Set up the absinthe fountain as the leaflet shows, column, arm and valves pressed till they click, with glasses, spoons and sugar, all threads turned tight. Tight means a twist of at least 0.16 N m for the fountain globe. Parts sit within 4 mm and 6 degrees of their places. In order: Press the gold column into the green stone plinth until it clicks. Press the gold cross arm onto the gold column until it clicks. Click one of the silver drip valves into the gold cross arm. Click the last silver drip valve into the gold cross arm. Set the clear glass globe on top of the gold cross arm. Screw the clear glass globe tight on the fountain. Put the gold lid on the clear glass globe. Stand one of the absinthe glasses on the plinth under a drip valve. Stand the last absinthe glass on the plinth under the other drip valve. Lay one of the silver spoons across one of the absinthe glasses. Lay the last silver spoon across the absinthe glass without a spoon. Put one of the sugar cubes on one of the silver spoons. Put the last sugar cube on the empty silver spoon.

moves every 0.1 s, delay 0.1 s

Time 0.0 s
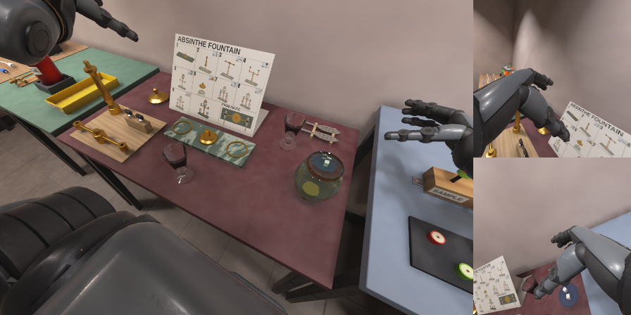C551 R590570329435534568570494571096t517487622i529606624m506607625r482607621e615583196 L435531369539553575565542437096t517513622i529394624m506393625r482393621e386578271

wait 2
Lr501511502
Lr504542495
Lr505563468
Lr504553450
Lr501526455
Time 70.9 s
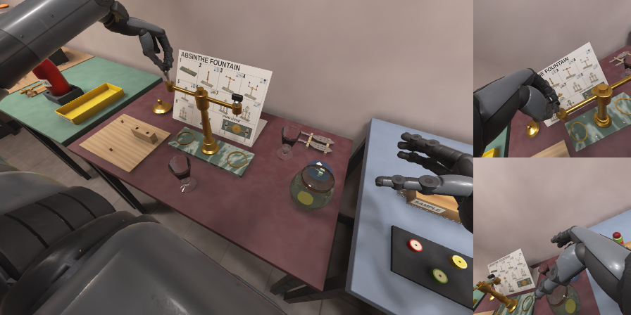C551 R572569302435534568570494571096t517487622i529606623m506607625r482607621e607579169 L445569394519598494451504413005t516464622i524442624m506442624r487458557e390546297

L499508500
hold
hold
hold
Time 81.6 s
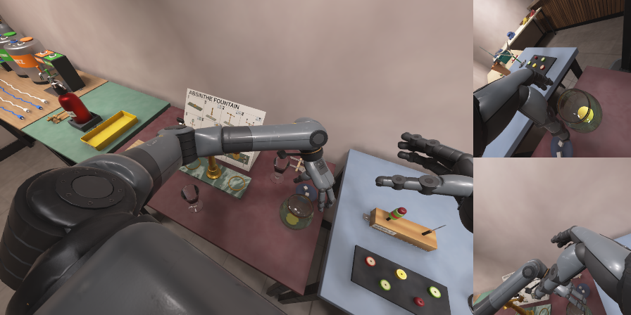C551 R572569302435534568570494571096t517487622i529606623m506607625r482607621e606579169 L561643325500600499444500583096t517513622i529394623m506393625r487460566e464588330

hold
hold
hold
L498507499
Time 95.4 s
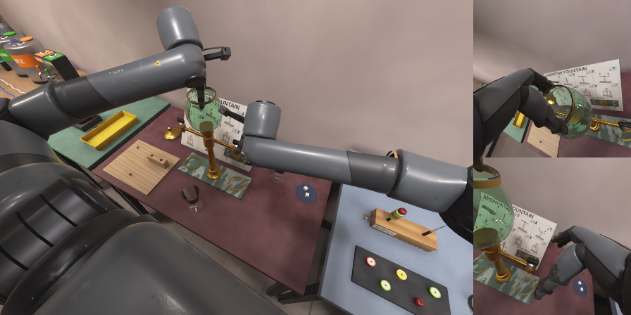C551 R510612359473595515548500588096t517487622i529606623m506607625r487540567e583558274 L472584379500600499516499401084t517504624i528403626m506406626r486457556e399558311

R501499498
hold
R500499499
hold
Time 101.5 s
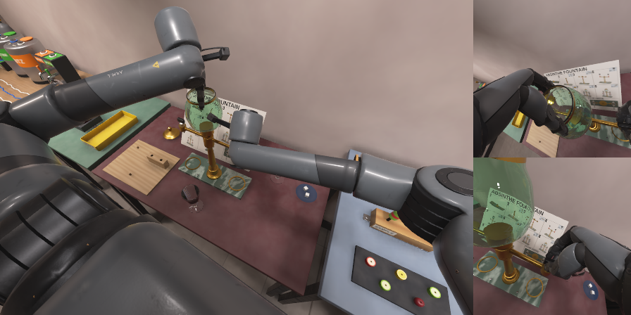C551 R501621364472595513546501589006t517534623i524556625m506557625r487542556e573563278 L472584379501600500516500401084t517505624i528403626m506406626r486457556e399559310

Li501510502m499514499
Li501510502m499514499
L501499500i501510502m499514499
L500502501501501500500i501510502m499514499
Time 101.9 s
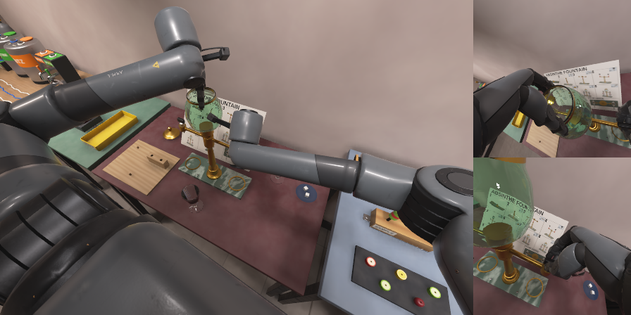C551 R501621364472595513546501589006t517534623i524556625m506557625r486543556e573563278 L472584379501600500516500401084t517505624i528403626m506406626r486457556e399559310

L500504501i501510502m499514499
L500505500i501510502m499514499
L500505499i501510502m499514499
L500506499i501510502m499514499
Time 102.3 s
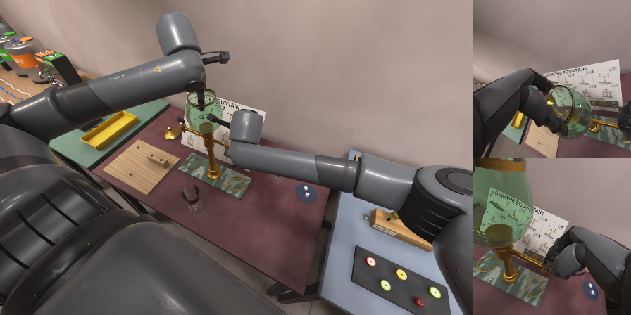C551 R501621364472595513546501589006t517534623i524556625m506557625r486543556e573563278 L472586380501600501515500401084t517505624i528403626m506406626r486457556e398560310

L500504499i501510502m499514499
L500501499i501510502m498514499
Li501510502m498514499
Li501510502m498514499
Li501510502m498514499
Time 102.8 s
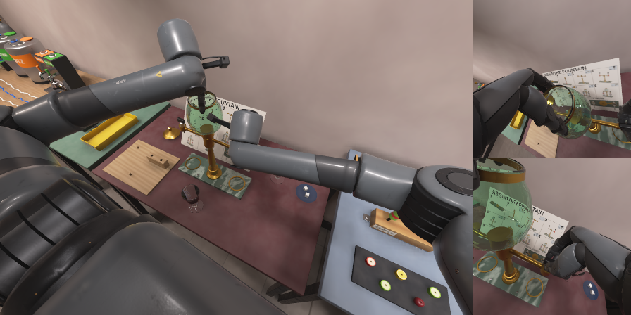C551 R501621364472595514546501589006t517534623i524556625m506557625r486543556e573563278 L472588380501600501515501401084t517505624i528403626m506406626r486457556e398561309

L501499499500506499500t501481502i501508501m498511499
L501499499500516499500t501484502i501507501m498509499
L501499499500528500500t501486502i501506501m498509499
L501499499500539501500t501487502i501505501m498508499
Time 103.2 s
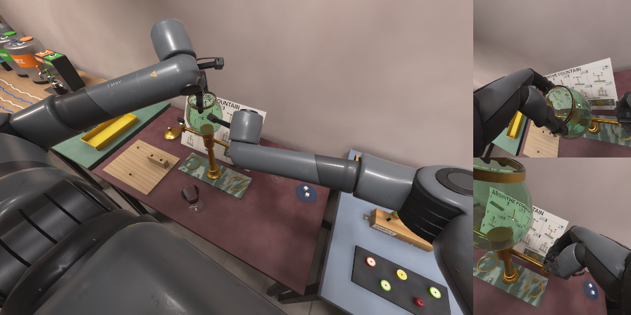C551 R501621364472595513546501589006t517534623i524556625m506557625r486543556e573563277 L472588380502600501500501400085t517505624i528403626m506406626r486457556e397563307

L502499499499547500500t501488502i501504501m499507499
L502499499499551500500t501489502i502504501m499507500
L502499499500553500500i502503501m499507500
L502499499500553500500i502503501m499507500
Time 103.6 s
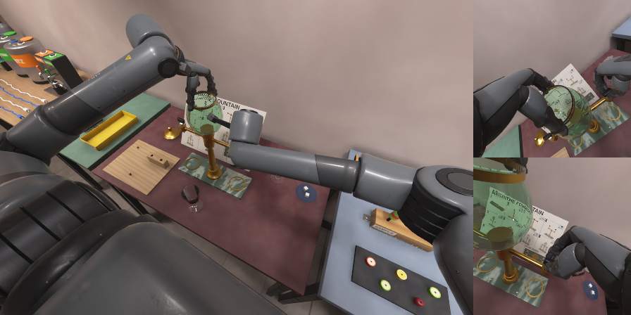C551 R501621364472595514546501589006t517534623i524556625m506557625r486543556e573563278 L472588380502600499436501423085t516506624i528402626m506406625r486457556e395570303

L502499499500553501500t501490502i502503501m499507500
L502499499500553501500i502503501m499506500
L503499499499553501500i502503501m499506500
L502498499500553501500i502503501m499506500
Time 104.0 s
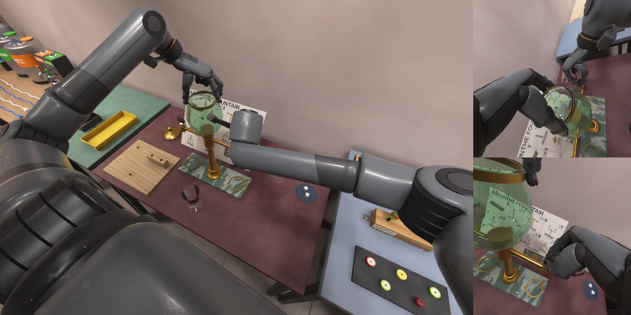C551 R501621364472595514546501589006t517534623i524556625m506557625r486543556e573563278 L473588380501600498400501491085t517506624i528402626m506406625r486457556e401569311

L503498498500553500500i502503501m499506500
L503499498500553501500i502503501m499506500e533482532
L502498498500548501500i502502501m499505500e526471526
L501498498500539501500i502502500m499505499e520473518
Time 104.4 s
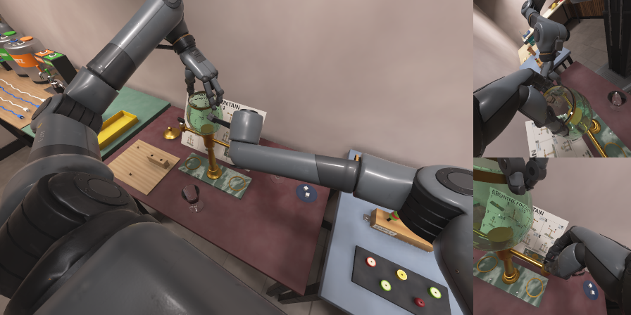C551 R501621364472595513546501589006t517534623i524556625m506557625r486543556e573563277 L474588379500600498423501564085t518506624i528403626m506406626r486457556e415565325

L502498498500533501500i502502501m499505500e516473513
Re501497500 L502499498501530501500t499490502i502502501m499505500e513465510
Re499497501 L501499497501529501500i502501501m499505500e512459507
L501499497501528501500t498490502i502502501m499505500e513458505
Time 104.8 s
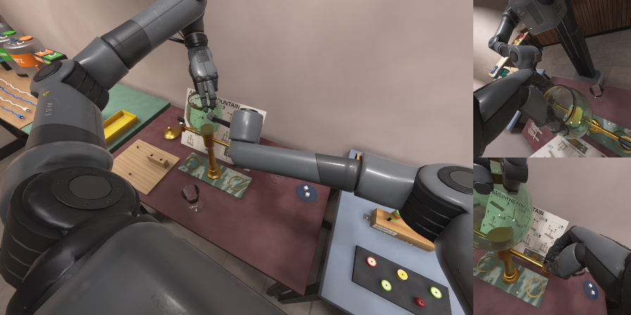C551 R501621364472595513546501589006t517534623i524556625m506557624r486543556e573562278 L474588379499600498463501593085t518506624i528402626m506406625r486457556e422552331

L500500498500528501500i502502501m499505500e516459503
L500500498500530501500i502502501m499505500e518463502
Rt505525490 L500500498501533501500i502502501m499505500e519465501
L500500498501536501500i502503501m499505500e518470500
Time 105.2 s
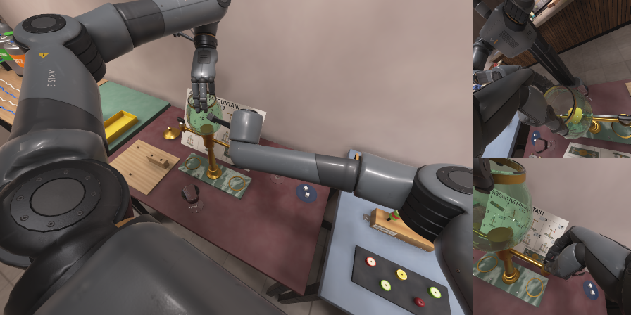C551 R501621364472595513546501589006t517534623i524556625m506557624r486543556e573562278 L474588379499600499506501600085t517506624i528402626m506406626r486457556e429535333

L500500498500534501500i502503501m499505500e514478499
L500501498500529501500t499492501i502502500m499505499e509486499
L500501498501520501500t500497501i501501500m500502500
L500501498501511501500t500501500i500499500m500499500
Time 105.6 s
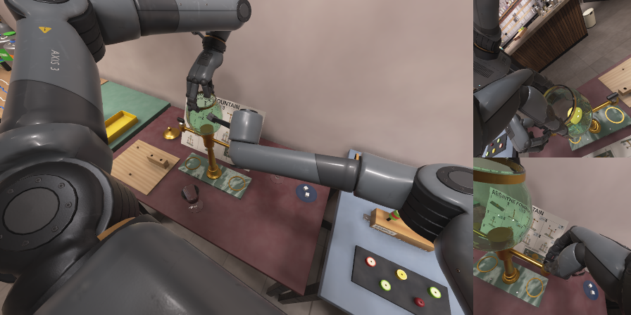C551 R501621364472595513546501589006t517534624i524556625m506557624r486543556e573562278 L474588379498600500549501587085t517505624i528403626m506406625r486457556e435525333

Lt500501500
L500501499500501500500t500501500i500498500m500498501
Lt500502499i500498499m500497500
hold
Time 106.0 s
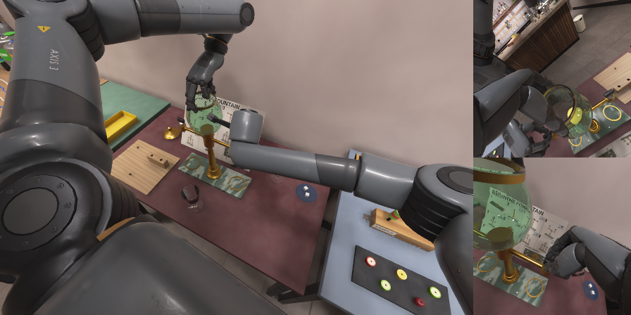C551 R501621364472595514546501589006t517534624i524556625m506557624r486543556e573562278 L474588378498600500555501584089t517508623i528401626m506404626r486457556e435525333

Lt500501500
hold
Li500497499
L501501501i500496499
Lt500499500
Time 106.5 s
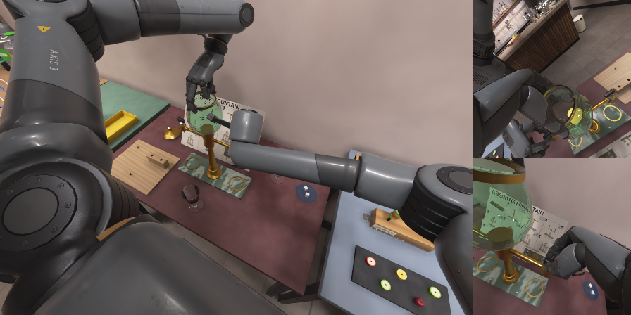C551 R501621364472595514546501589006t517534624i524556625m506557624r486543556e573562278 L474588378498600500555501584091t517510623i528402626m506402626r486457556e435525333

Li500496499
Lm500498500r500501502
Lt500501500m500494500r500501505
Lt500502500i500499500r500501505
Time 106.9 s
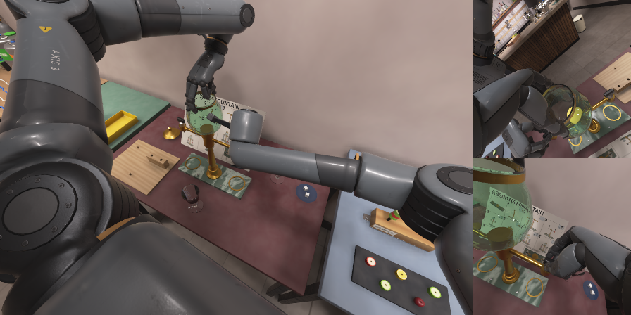C551 R501621364472595514546501589006t517534624i524556625m506557624r486543556e573562278 L474588379498600500555501584093t517509623i529398625m506401626r486458557e435525333

Lm500496499r500501505
Ri499485494m500489495 L500499499500496500500i500499500r500501505
L499499499500486500500i500498499m500499499r500501505e499497498
L499500500501474499500
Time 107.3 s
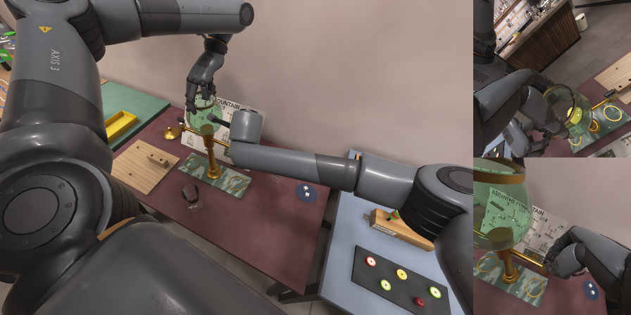C551 R501621364472595514546501589006t517534624i524556625m506557625r486543556e573562278 L474588378498600500550501586096t517510623i529398625m506396625r487459564e435525333

L500500500501462498500
L500500500500454498500i500499500
L500499501500449498500e482497491
L499499501500446499500
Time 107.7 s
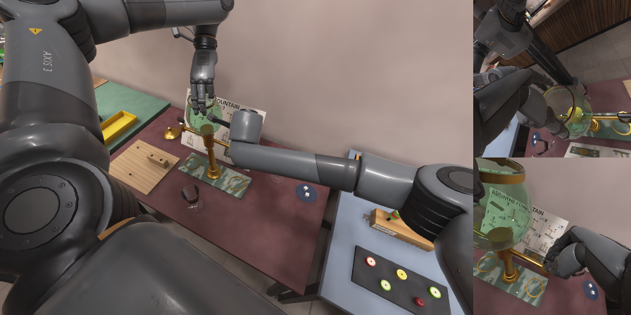C551 R501621364472595514546501589006t517534624i524556625m506557625r486543556e573562278 L474588379500600500494499600096t517510623i529395624m506395624r487459566e432525332

L499499501500446499500
L499500501500446499500
L499500501500446499500
L500499500500446499500
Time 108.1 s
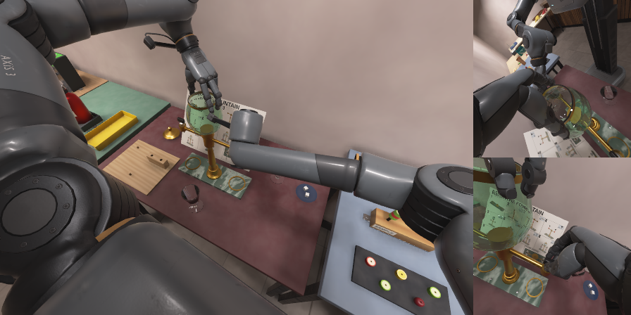C551 R501621364472595514546501589006t517534624i524556625m506557625r486543556e573562278 L474588380499600500424499565096t517510623i529396624m506395624r487459566e419525324

L500499500501446499500
L499500500501447499500
L499500500501448499500
L499500500501450500500
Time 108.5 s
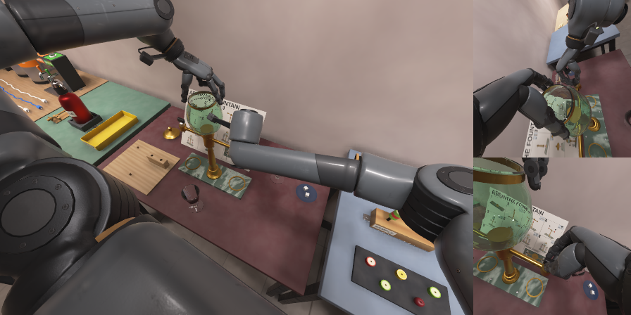C551 R501621364472595514546501589006t517534624i524556625m506557625r486543556e573562278 L473588380499600500400499491096t517510623i529396624m506395624r487459566e403526310

L500499499501454500500e482507472
L500499499501456499500
L501499499501457499500
L500500498501457500500
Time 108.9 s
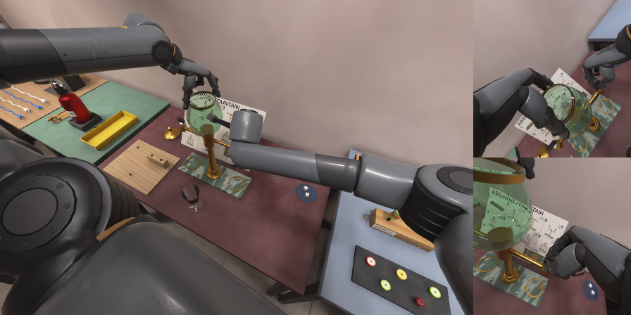C551 R501621364472595514546501589006t517534624i524556625m506557625r486543556e573562278 L472588380499600499429499430096t517510623i529396624m506395624r487459566e396529298

L501499498501456500500
L500499499501452500500
L500500499501448500500
L500500499500446500500
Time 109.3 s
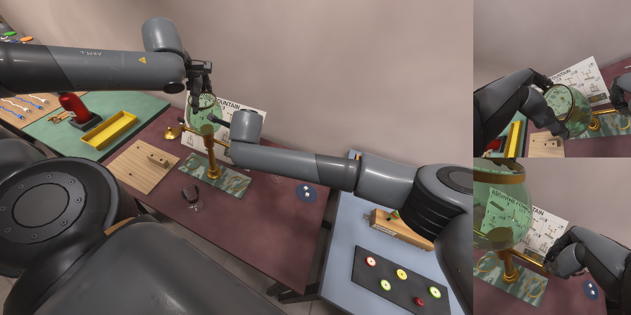C551 R501621364472595514546501589006t517534624i524556625m506557625r486543556e573562278 L472588380500600500490500401096t517510623i529396624m506395624r487459566e396528299

L501500499500446500500
L500500499500445500500e532495540
L500500498500446501500
L501498498500448501500
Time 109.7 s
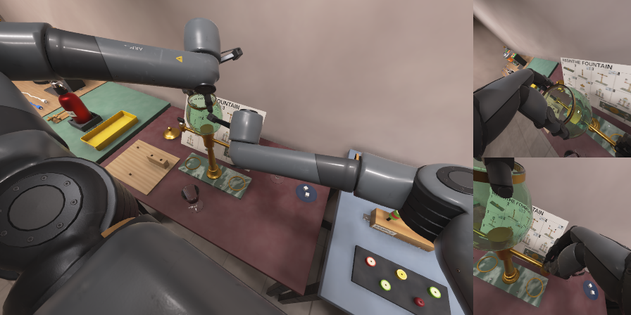C551 R501621364472595514546501589006t517534624i524556625m506557625r486543556e573562278 L472588380501600501564500424096t517510623i529396624m506395624r487459566e406527314

L501500498499452501500t500493501i500503501m500504500
L501499498499461501500t500492501i500505501m500505500
L501499498499472500500t500494501m500505500e521496513
L501499499499485500500t500500501i500504500m500505500
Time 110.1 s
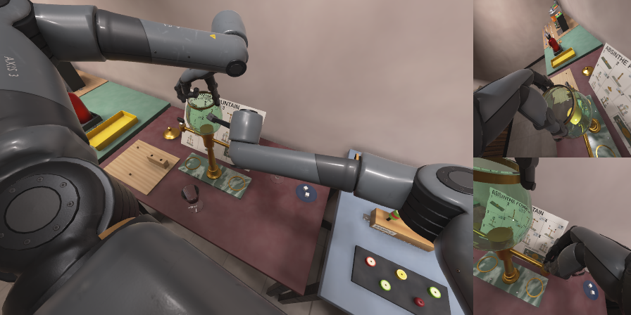C551 R500621364472595514546501589006t518534624i524556625m506557625r486543556e573562278 L473588379500600501597500477090t516506623i528400625m506399624r487459566e420525325

Li500503499m500505500
L499500499500499500500i500503499m500505500
Li500504499m500505500
Li499506500m500505500
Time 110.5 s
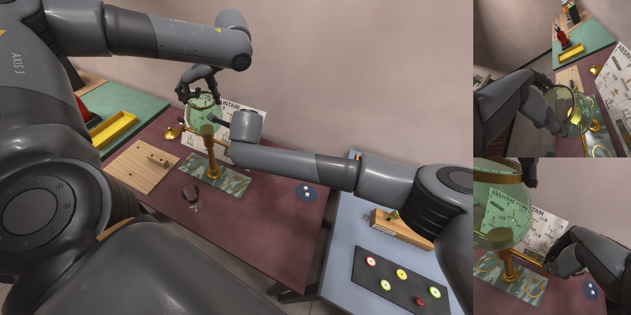C551 R501621364472595514546501589006t518534624i524556625m506557625r486543556e573562278 L473588379500600501599500486087t516508623i528404624m506405624r487459566e423524327

Rt503525490 L500500500499503500500i500502500m500505500
L500500500499512500500t500496501i500503501m500501500
L500500500500524500500t500491502i500505501m500502500r500500499
L500500501500536500500t500486503i499508501m500504500r500500497
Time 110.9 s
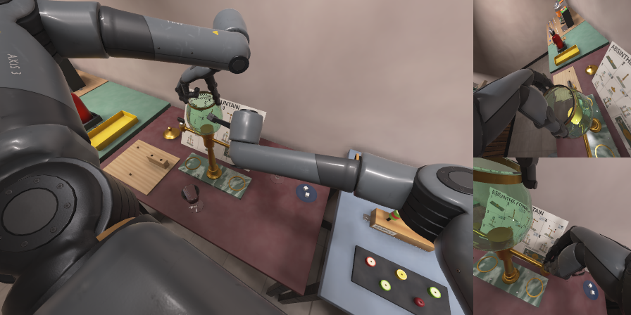C551 R501621364472595514546501589006t517534624i524556625m506557625r486543556e573562278 L472588379500600500597500474085t517508623i528406624m506407624r487459566e421525326

L500501501500545500500t500486503m500506500
L500501501500551500500t501487502r500500497
L499501501500553500500r500500497
L500501501500554500500
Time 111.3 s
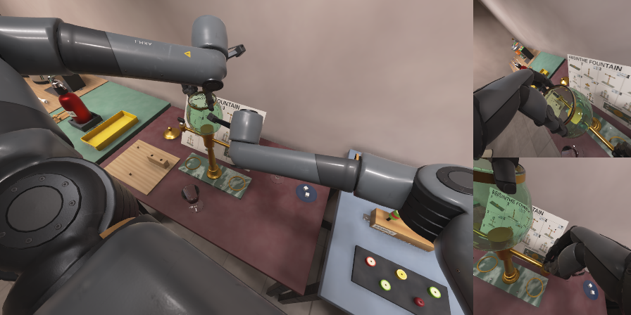C551 R501621364472595514546501589006t517534624i524556625m506557625r486543556e573562278 L472588380500600500558500419083t516506624i528406625m506407624r487459563e409526317

L501501500500554500500i499508501r500500497
L501501500500554500500
L501501500500553499500t501489502i499509501r500500497e484506472
L501501500500549499500
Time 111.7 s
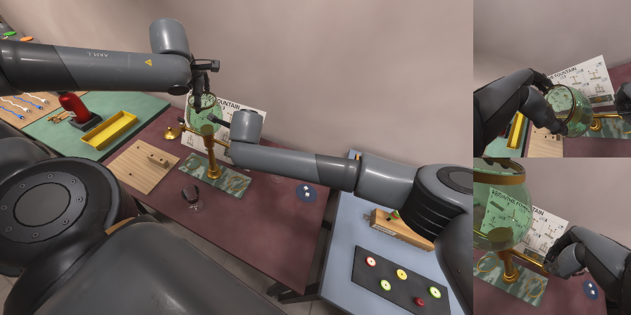C551 R501621364472595514546501589006t517534624i524556625m506557625r486543556e573562278 L472588380498600500482500402082t516505624i528405625m506407625r487459560e397528301

L501501500499545499500
L501501500499543500500m500507500r500499498
L501501499499542500500
L501501499499542500500
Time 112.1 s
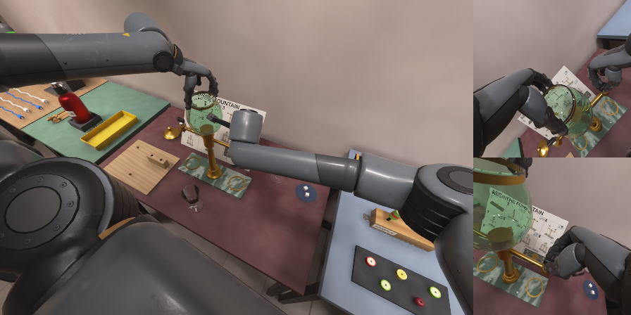C551 R501621364472595514546501589006t517534624i524556625m506557625r486543556e573562278 L472588381499600501425500434082t516505624i528405625m506407625r487459557e395529297

L501502499499545500500
L502501498499548500500
L502501498499551501500
L501501498499553501500
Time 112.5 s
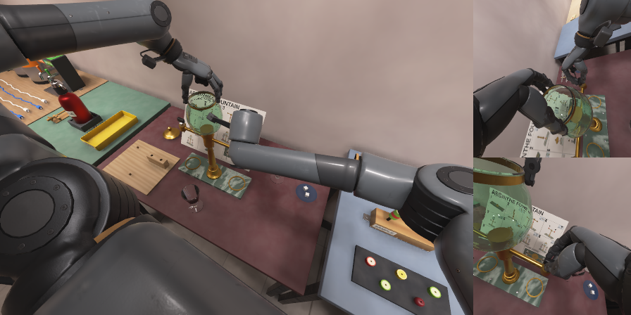C551 R501621364472595514546501589006t517534624i524556625m506557625r486543556e573562278 L473588380500600501400500495082t516505624i528405625m506407625r487458557e401527306

L501501498499555501500e538492538
L501501497499555501500
L500500497500554501500
L500501497500554501500e538500526
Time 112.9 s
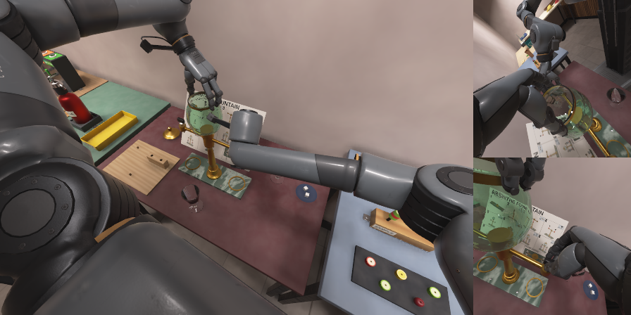C551 R501621364472595514546501589006t517534624i524556625m506557625r486543556e573562278 L474588380501600501427500569083t516506624i528406625m506407625r487458557e416525322

L499501498500555501500
L499500498500554502500
Ri499484493m500490495 L499501498501552502500e523500511
L499501499501550501500
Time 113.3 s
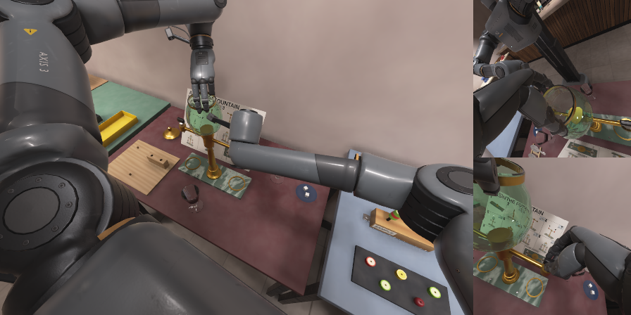C551 R500621364472595514546501589006t517534624i524556625m506557625r486543556e573562278 L474589379501600500499500600083t516506624i528407625m506408625r487458557e430525331

L499500499500542501500
L499500499500532501500t501489502i499506500m500504500r500499500
L499500500501520500500t500496501i500503500m500502500
L499500500501510500500t499500500i500499500m500499500r500501500
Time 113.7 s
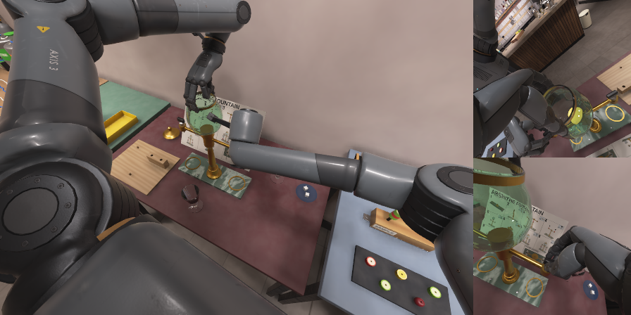C551 R501621364472595514546501589006t517534624i524556625m506557625r486543556e573562278 L474588378500600499553501585083t516506624i528407625m506408625r486458556e434525333

Lt500501500i500499500m500499500r500501500
Lt500501500i500498500m500498500
Lt500501500i500498500m500498500
Lt501503499i500495500m500495500r500500501
Lt501505499i501492500m500490500r500501505
